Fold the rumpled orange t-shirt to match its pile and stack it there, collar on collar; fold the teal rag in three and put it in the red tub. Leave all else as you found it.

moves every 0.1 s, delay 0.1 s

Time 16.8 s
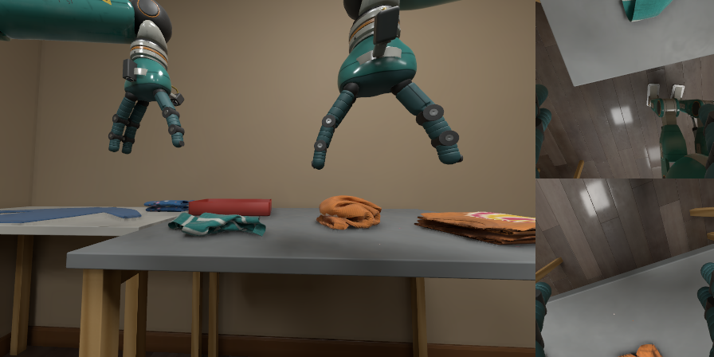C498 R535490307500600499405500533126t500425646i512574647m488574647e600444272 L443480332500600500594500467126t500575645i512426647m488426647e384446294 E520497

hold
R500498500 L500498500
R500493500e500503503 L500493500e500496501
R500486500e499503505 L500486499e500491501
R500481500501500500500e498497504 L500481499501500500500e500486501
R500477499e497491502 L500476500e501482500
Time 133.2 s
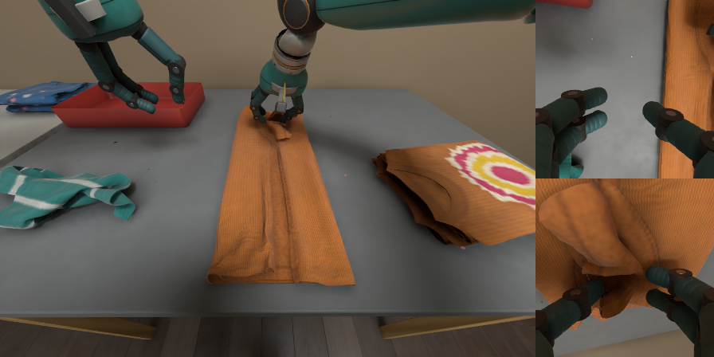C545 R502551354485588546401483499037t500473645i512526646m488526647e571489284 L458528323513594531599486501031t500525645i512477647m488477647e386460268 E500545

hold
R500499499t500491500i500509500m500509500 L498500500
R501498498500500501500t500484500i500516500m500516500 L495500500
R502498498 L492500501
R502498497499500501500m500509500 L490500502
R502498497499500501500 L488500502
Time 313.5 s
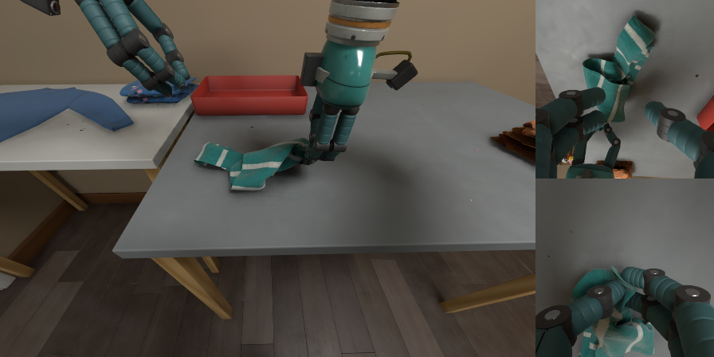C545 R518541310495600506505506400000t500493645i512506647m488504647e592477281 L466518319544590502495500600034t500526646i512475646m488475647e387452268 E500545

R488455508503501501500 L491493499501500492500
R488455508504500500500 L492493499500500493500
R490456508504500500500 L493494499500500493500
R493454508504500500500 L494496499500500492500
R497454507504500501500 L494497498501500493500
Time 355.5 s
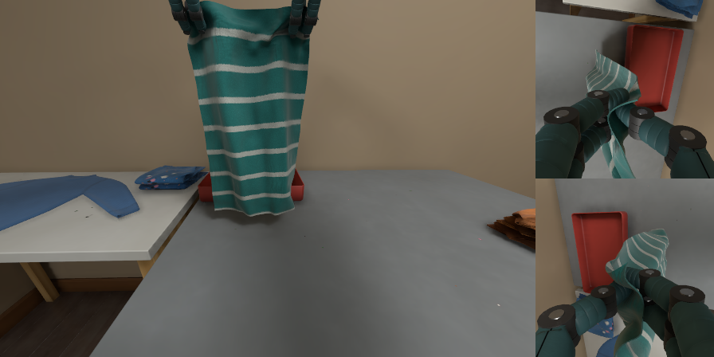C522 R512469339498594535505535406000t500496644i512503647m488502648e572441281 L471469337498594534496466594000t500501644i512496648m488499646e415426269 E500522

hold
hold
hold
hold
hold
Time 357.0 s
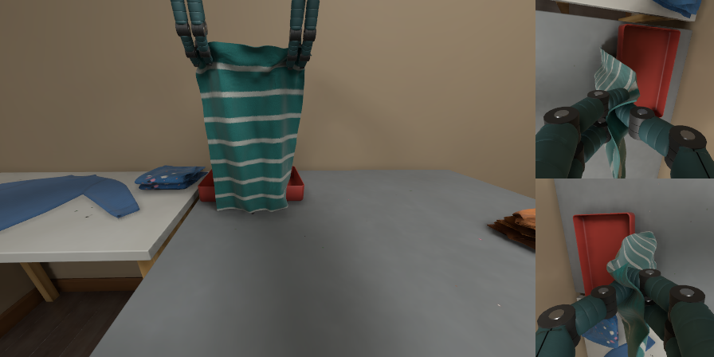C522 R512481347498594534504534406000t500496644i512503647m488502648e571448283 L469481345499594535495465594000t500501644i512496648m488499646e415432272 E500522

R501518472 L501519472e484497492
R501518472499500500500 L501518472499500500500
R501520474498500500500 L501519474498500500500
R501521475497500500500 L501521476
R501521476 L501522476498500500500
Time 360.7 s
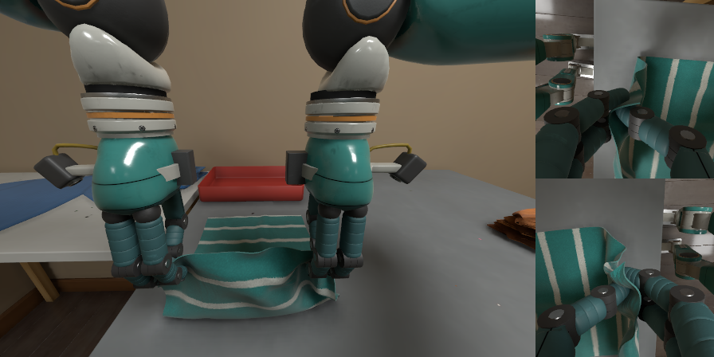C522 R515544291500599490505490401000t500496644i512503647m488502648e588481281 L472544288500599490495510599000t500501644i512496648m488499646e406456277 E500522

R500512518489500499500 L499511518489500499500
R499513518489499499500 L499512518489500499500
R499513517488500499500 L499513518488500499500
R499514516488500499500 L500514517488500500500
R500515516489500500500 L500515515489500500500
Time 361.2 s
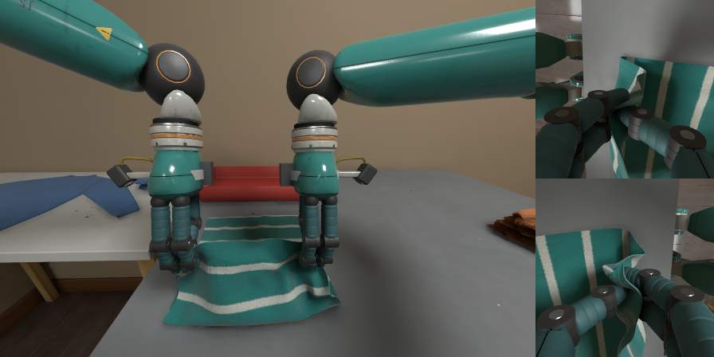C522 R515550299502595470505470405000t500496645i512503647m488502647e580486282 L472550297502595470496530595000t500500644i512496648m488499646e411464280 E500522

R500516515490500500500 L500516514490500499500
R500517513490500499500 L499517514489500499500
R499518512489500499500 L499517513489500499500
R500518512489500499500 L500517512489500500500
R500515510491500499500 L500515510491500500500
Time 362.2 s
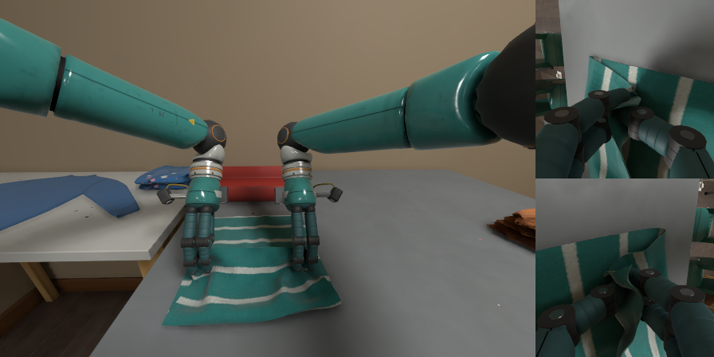C522 R514563309503581441505441419000t500496645i512503647m488501647e551495282 L471563306503581441496559581000t500500644i512496647m488499646e431485284 E500522

hold
hold
hold
R502500498 L499500500
R504500496 L498500500500499500500
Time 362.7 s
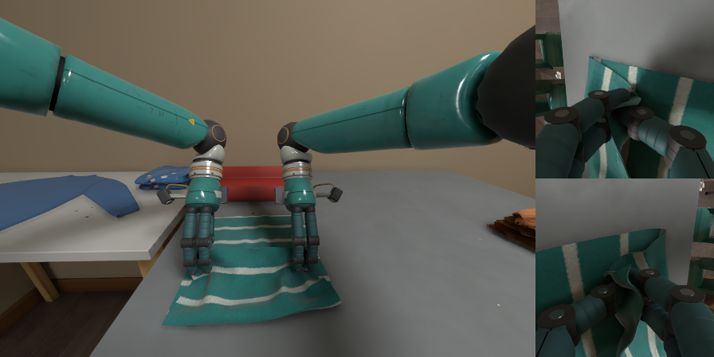C522 R514563309503581441505441419000t500496645i512503647m488501647e551495282 L471563306502581442496558581000t500500644i512496647m488499646e431485284 E500522

R505500496500501499500 L498501500
R504499496 L498501500
hold
R501500499 L499500500
hold
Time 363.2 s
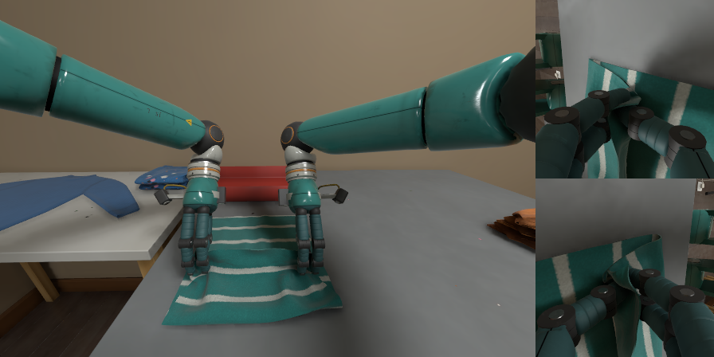C522 R516563307503581442503442419000t500496645i512503647m488501647e557496283 L470563307503581442495558581000t500500644i512496647m488499646e430485284 E500522

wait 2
R500499500t500526482i500477486m500477485 L500499499t500476483i500523486m500521487
R500498500t500509492i500493494m500494493 L500498499t500493493i500507493m500505494
R500497499t500489499i500512499m500513498 L500497500t500515500i500489498m500486499
R500498499t500481501i500519500m500520499 L500497499t500522502i500482500m500479501
R500498499t500479503i500521501m500521501 Lt500527504i500479501m500478502
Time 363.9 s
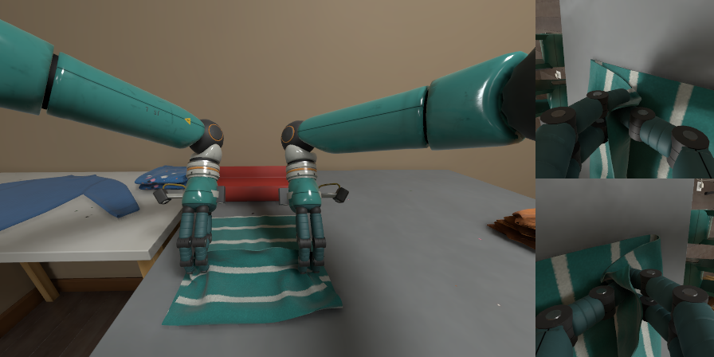C522 R516563307503581441503441419000t500495643i512504645m488504646e557495283 L470563306503581442496558581000t500500642i512496645m488497644e429484284 E500522

R500498499t500487502i500513501m500513501 L500498499t500520503m500484501
R500498499t500496501i500505501m500505501 L500497499t500507501i500495501m500495501
R500498499m500500501 Lt500499500
R500497499t500501500i500499500m500499500 L500498500i500502500m500502500
L500498499
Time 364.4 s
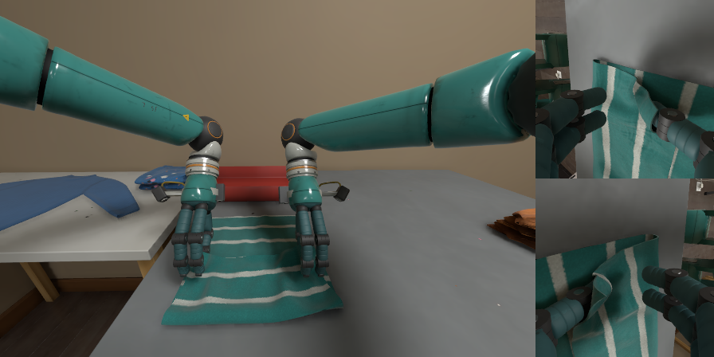C522 R516561306503581441503441419030t500476646i512523647m488523647e558495283 L470562306503581442496558581032t500525646i512476647m488476647e428483284 E500522

hold
R500500500 L500500500
hold
hold
R500499506t500498500i500502500m500502500 L500500506t500502500i500498500m500498500
R500499513501500500500 L499499512501500499500
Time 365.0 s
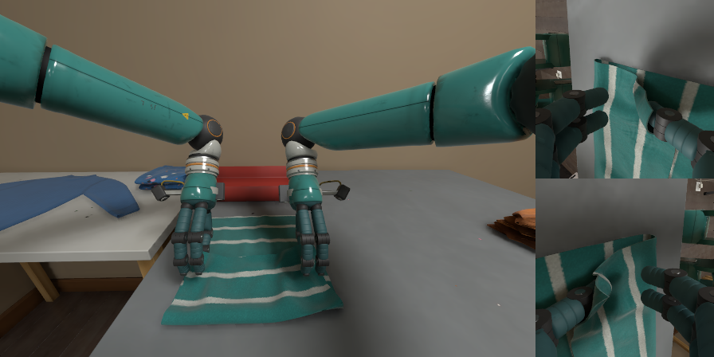C522 R516561307503581441503441419029t500476645i512522647m488522646e558495283 L470561307503581442495558581029t500524645i512478646m488478646e429483284 E500522

R500499519502499501500 L498499518
R500498523503499501500 L498499522502501500500
R500496524507500500500 L498496522507501501500
R500493524511500500500 L497493521512500501500
R500491524514500500500 L496491520514499501500
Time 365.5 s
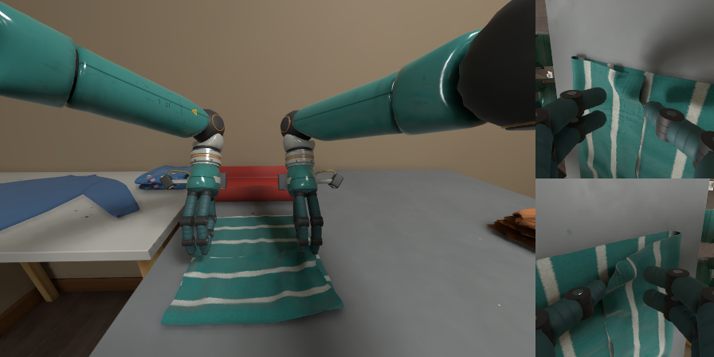C522 R516560318503585448504448415032t500475645i512524647m488524647e546492283 L469560317503585448496552585032t500525645i512476646m488476647e436484285 E500522

R499490523516500501500e522485506 L497490519515500501500
R500491522516500501500e524485505 L497491520516500501500
R500492522515500501500e521487504 L497492521516500500500
R500495521515500501500e518492503 L497496520515500500500
R500495522516500501500e518492502 L497495521515500501500
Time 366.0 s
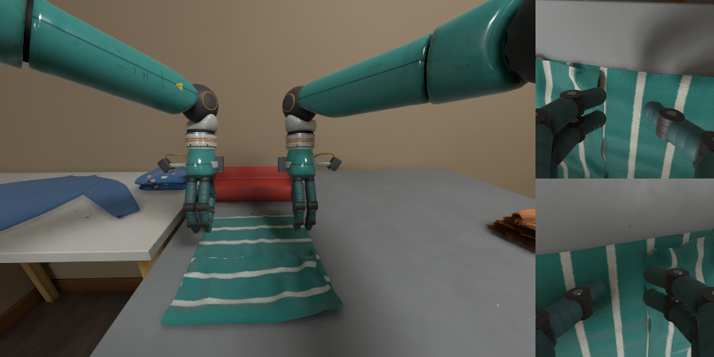C522 R516556331501596474505474404032t500475645i512524647m488524647e556485285 L467556328502597474496526596032t500525645i512476646m488476647e428475285 E500522

R500494522516500501500 L497494521516499501500
R500498520515500501500 L497498521515499501500
R499502521514500501500 L497502522513500501500
R499506523512500500500 L497506522511500500500
R500509519508500500500 L497510518509500500500
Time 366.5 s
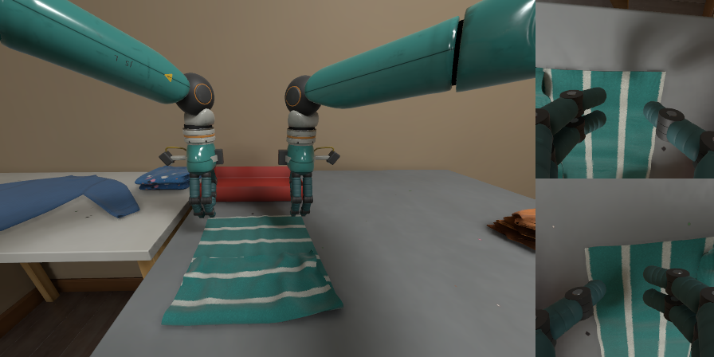C522 R515555344500600503505503400032t500475645i512524647m488524647e562483286 L465555342500600502495498600032t500525645i512476646m488476647e423470284 E500522

R500510514506500500500 L498510514506500500500
R500507507 L499507508503500500500
hold
R500500501 L500500500
hold
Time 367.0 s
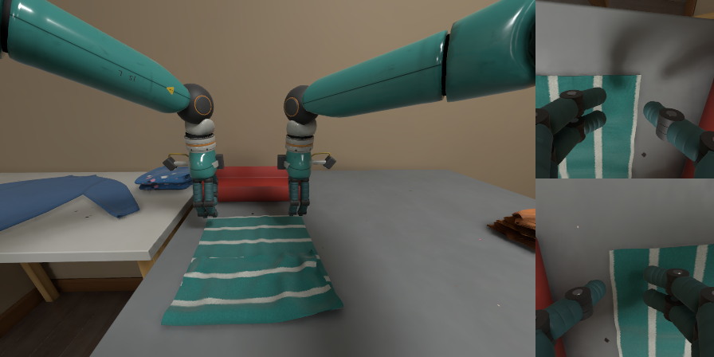C522 R515558349500600509505509401032t500475645i512524647m488524647e560484285 L465558346500600508495492600032t500525645i512476646m488476647e424472284 E500522

hold
R499502501499500500500 L501502501499500500500
R499504502497500500500 L501504503497500500500
R498507504495500500500 L502507504495500500500
R498508505494500500500 L503508505494500500500
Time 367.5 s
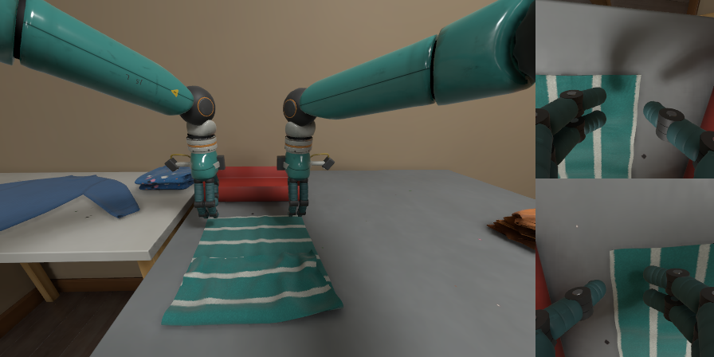C522 R515559349500600505505505400032t500475645i512524647m488524647e557485285 L465559347500600505495495600032t500525645i512476646m488476647e426474285 E500522

R498507504495500500500 L502509504494500500500
R499506501496500499500 L501508502495500500500
R500503499 L501506500
hold
hold
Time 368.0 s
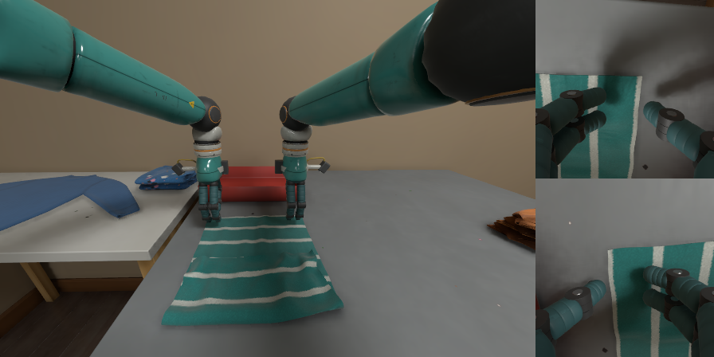C522 R514562350500600498505498400032t500475645i512524647m488524647e537488282 L466563348500600497495503600032t500525645i512476646m488476647e436481285 E500522

hold
Re505500502
R500499500e517499506 L499499500
Re525499509 L500498501e496496503
R501499501e527500511 Le493495505
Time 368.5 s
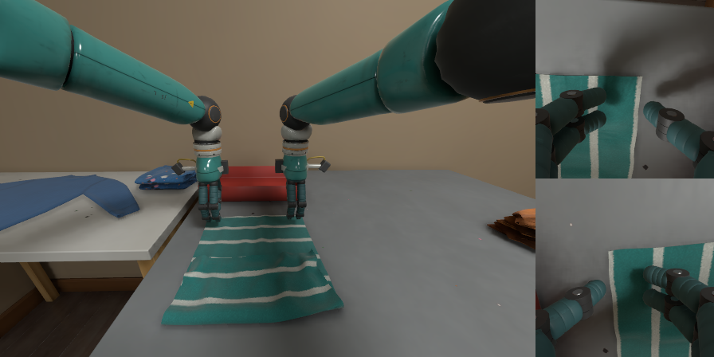C522 R514561350500600498505498400032t500475645i512524647m488524647e543487284 L466562348500600497495503600032t500525645i512476646m488476647e435479286 E500522

Re526502512 L500499500e489496507
Re525502512 Le487497507
R499497501e522501511 Le487497507
Re520502511 Le488498507
Re518504510 L500499500e489499507
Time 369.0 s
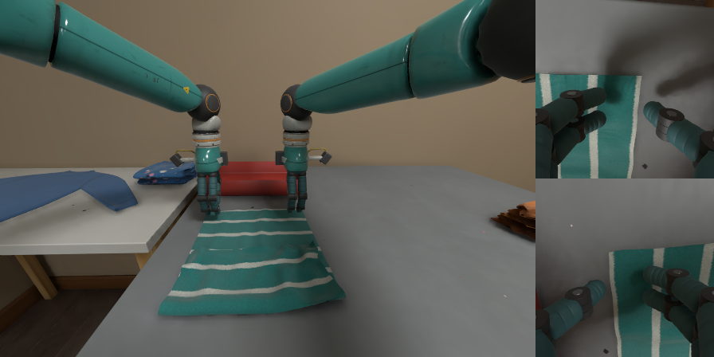C522 R514556350500600498505498400032t500475645i512524647m488524647e553483289 L466557348500600497495503600032t500525645i512476646m488476647e430473289 E500522

Re516505509 Le489500506
Re513504508 Le491501506
R500500500e511505507 L500500500e492502505
Re509504506 Le494502504
R500501500 L500500500
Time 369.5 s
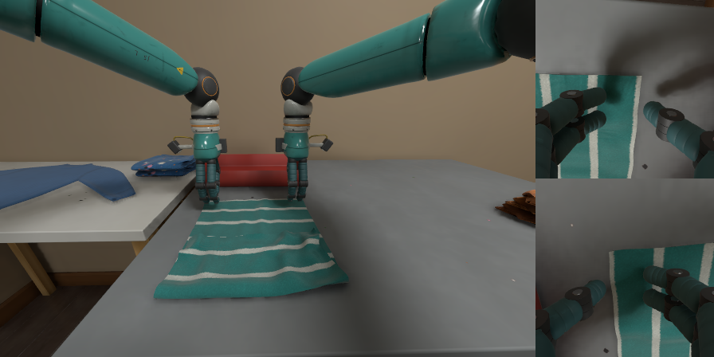C522 R515549351500600498505498400032t500475645i512524647m488524647e561478294 L466550349500600497495503600032t500525645i512476646m488476647e425466293 E500522

Re504503503 Le497502502
L500500500
hold
hold
hold
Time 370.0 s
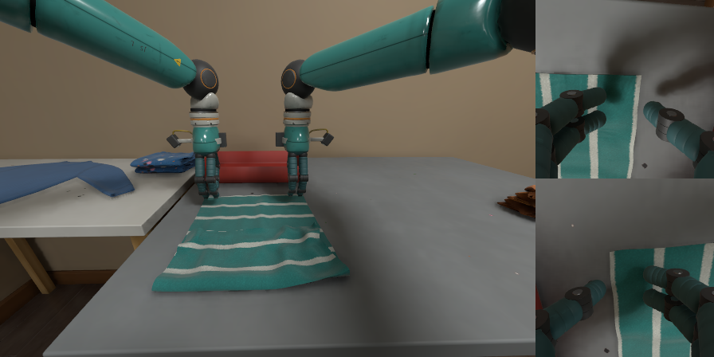C522 R515546351500600499505498400032t500475645i512524647m488524647e563477296 L466547349500600497495503600032t500525645i512476646m488476647e423465294 E500522

hold
hold
R500504500 L500503500
R500506500 L500506500
R500507501499500500500 L500507500
R500507501 L500506500499500500500
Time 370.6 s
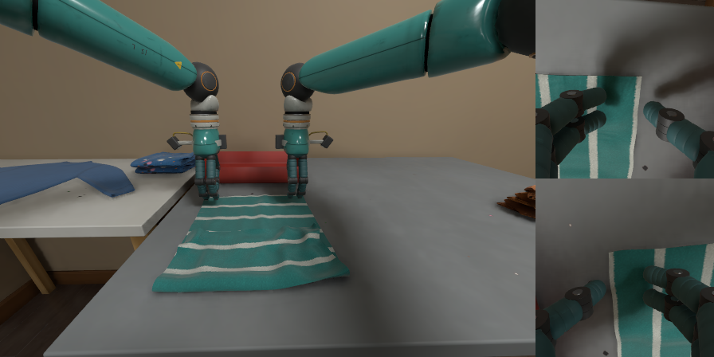C522 R514548351500600498505498400032t500475645i512524647m488524647e563478296 L466549349500600497495503600032t500525645i512476646m488476647e423465294 E500522

R500507500499500500500 L500506500
R500506500 L500505500
L500503500
R500502500
hold
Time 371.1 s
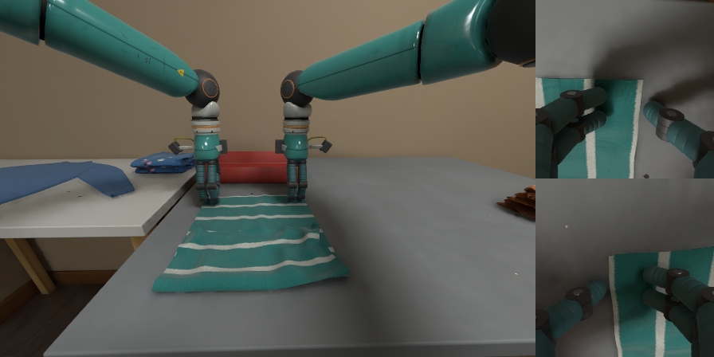C522 R514551351500600497505497400032t500475645i512524647m488524647e561479296 L466551349500600496495504600032t500525645i512476646m488476647e424467294 E500522

hold
hold
R500502500 L500503500
R500503500 L500505500
hold
Rt500500501
Lt500501501
hold
R500503500499500500500
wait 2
R500503498t500504500i500496500m500496500 L500504498t500497501i500504500m500504500
R500503497t500505500i500495500m500495500 L500504497t500496501i500505500m500505500
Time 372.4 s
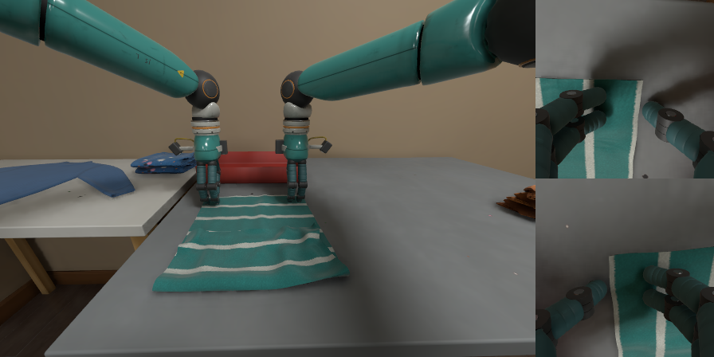C522 R514551352500600497505497400032t500475646i512524646m488524646e561480296 L466552349500600497495503600031t500524645i512476646m488476647e424467294 E500522

R500503497 L500504496
R500503496t500506500i500495500m500495500 L500505495t500494500i500505500m500505500
R500503496t500506500i500495500m500495500 L500505494t500494499i500505500m500505500
R501503496i500495500m500495500 L500505494t500494499m500505500
R501503496t500506500i500495500m500495500 L499505495t500494499i500505500m500505500
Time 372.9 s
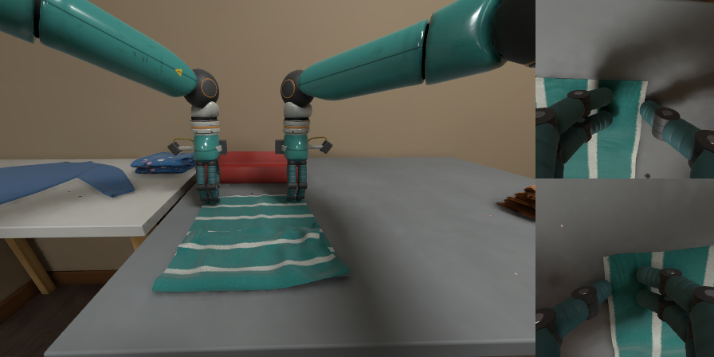C522 R514551350500600497505497400020t500480646i512518647m488517647e562480296 L466551348500600498495502600022t500521646i512482646m488482647e423467294 E500522

R501503496t500506500i500495500m500495500 L499504495t500495500i500505500m500505500
R501503496t500506500i500495500m500495500 L500504495t500495500m500505500
R500503496t500506500i500495500m500495500 L500504496t500496500i500504500m500505500
R500503496t500506500i500495500m500495500 L500504496t500495500i500504500m500505500
Rt500506500i500495500m500495500 L500504495t500495500i500504500m500505500
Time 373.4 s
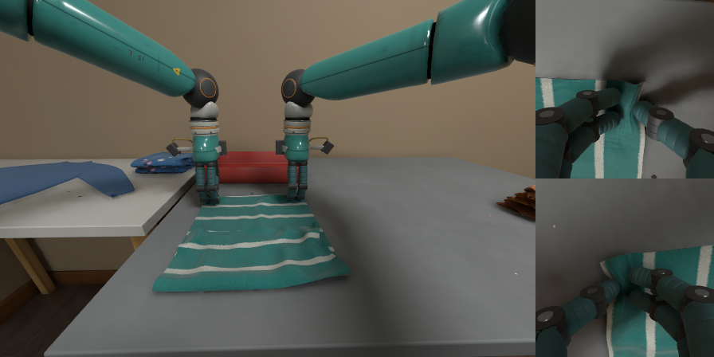C522 R514551349500600497505497400007t500487646i512511647m488510647e564479296 L466551347500600497495503600010t500516645i512489646m488489647e422466294 E500522

R501503497t500506500i500495500m500495500 L500503495i500504500m500505500
R501503496t500506500i500495500m500495500 L499503496t500495500i500504500m500505500
Rt500507499i500494499m500494499 Lt500495500i500504500m500505500
Rt500507499i500493499m500494499 Lt500495500i500504500m500505500
Rt500510495i500493497m500492497 L500504499t500494500i500505500
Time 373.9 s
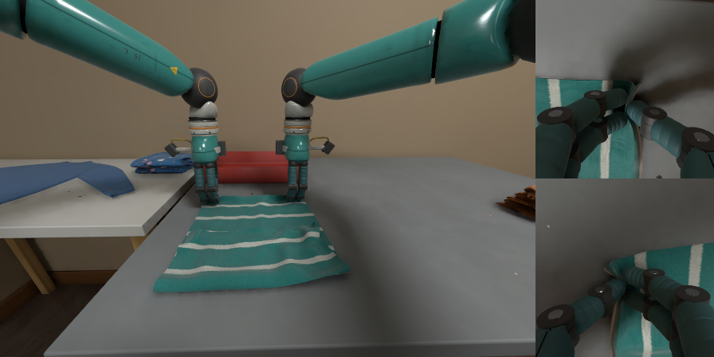C522 R514550348500600497505497400000t500492647i512506648m488506648e565479295 L466551345500600497495503600000t500511646i512495647m488496647e421466294 E500522

Rt500523487i500483491m500482491 Lt500494499i500505500
Rt500533478i500474485m500474485 Lt500491496i500506497m500508496
Rt500535476i500473484m500472483 Lt500478489i500516492m500518491
Lt500468479i500524485m500526484
Lt500466477i500526484m500528483
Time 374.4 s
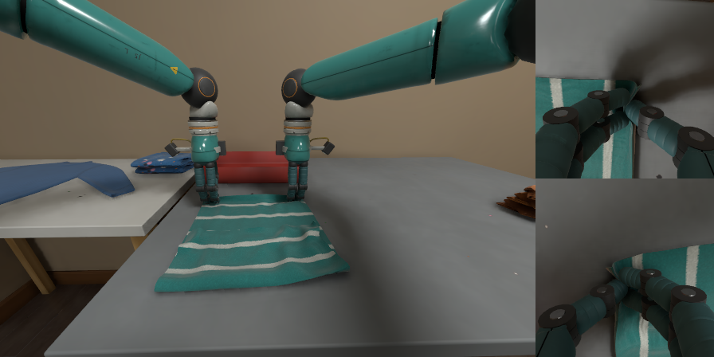C522 R514550347500600497505497400000t500494646i512503646m488505647e565480296 L466551345500600497495503600000t500509646i512496647m488497647e421466294 E500522

Lt500468478
Li500525485m500526484
L500503499
R501499499500500500500 L500498498
R502493498501500500500 L500492497501500501500
R502485496502501500500 L500484495502501501500
R502481493503501500500 L500479492503501500500
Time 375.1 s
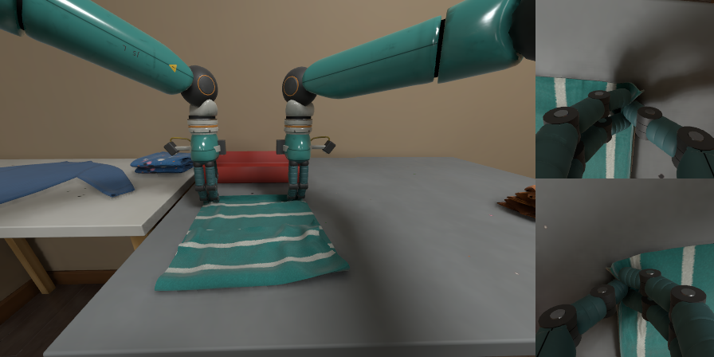C522 R515548346500600498505498400000t500495646i512503646m488505647e568478295 L466549344500600498495502600000t500507645i512497646m488499647e419462293 E500522

R502480490503500500500 L501479490503500500500
R502481487503500500500 L500480487503499500500
R501482485503500500500 L500481484503500500500
R501483482503500500500e518486498 L500483482504500500500
R501485480504500500500 L501486480504500501500
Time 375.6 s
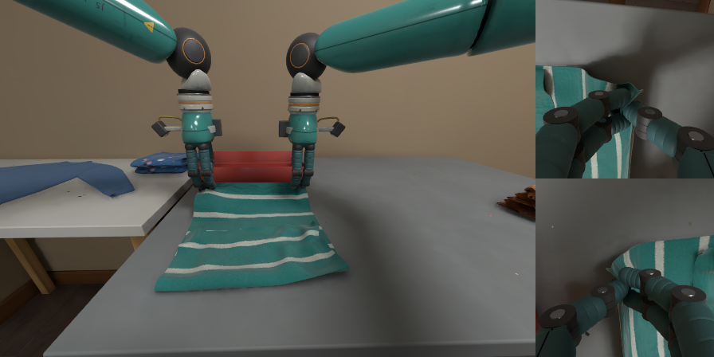C522 R516539341500600504505504400000t500495646i512503646m488505647e576473294 L467539338500600503495497600000t500507645i512497646m488499647e413455290 E500522

R501488480505500500500 L501489479505500501500
R501488479506500501500 L500489478506500500500
R501491477506500501500 L500492477506500500500
R501494476507500500500 L501494476507500501500e492486492
R501496476507500500500 L501496476507500501500
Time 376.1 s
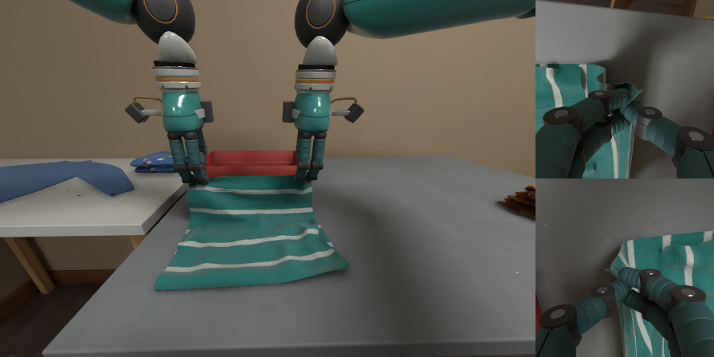C522 R516531330499599514505514401000t500495646i512503646m488505647e586467292 L467531327499599514496486599000t500507645i512497646m488499647e405447285 E500522

R501500476507500500500 L501500475507500500500
R501504476507500500500 L500505475507500500500
R501506476507500500500 L500507476507500501500
R501509476507500500500 L500509477507500501500
R502511478507500500500 L501511478507500501500
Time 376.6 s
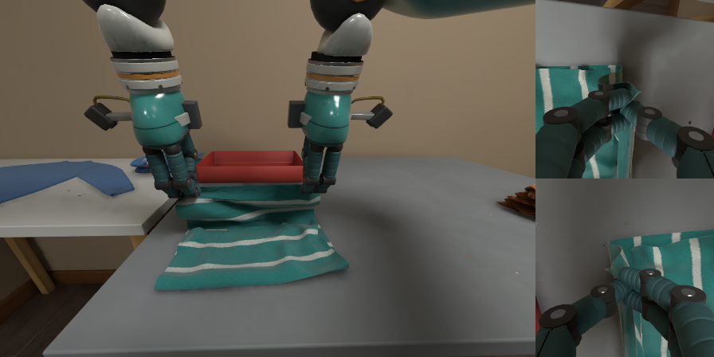C522 R517531317498596528505528404000t500495646i512503646m488505647e592466290 L468531314499596528496472596000t500507645i512497646m488499647e402443283 E500522

R501512479507500500500 L501513479508500501500e505506505
R501515480508500500500 L500515480508500501500e508509507
R501518481508500500500 L500517481507499500500
R501519484507500501500 L500519483507499500500
R501518486506500501500 L500519485507500501500
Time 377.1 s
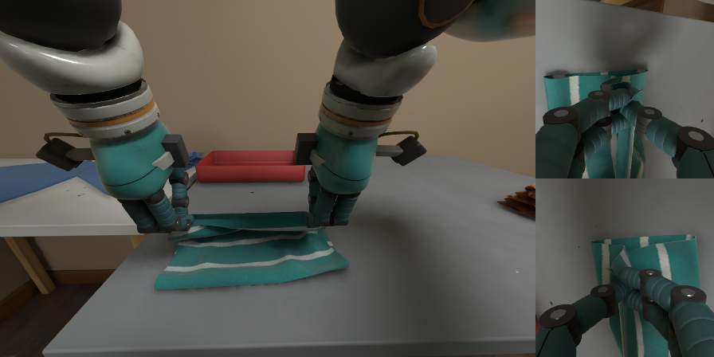C522 R517539305498590543505543410000t500495646i512503647m488505647e592474290 L468539301498591542496457590000t500507645i512497646m488499647e405450287 E500522

R501516489505501500500 L500517489506500501500
R501512493504501500500e495508500 L500513493504500500500
R500506497502500500500
L500502499
hold
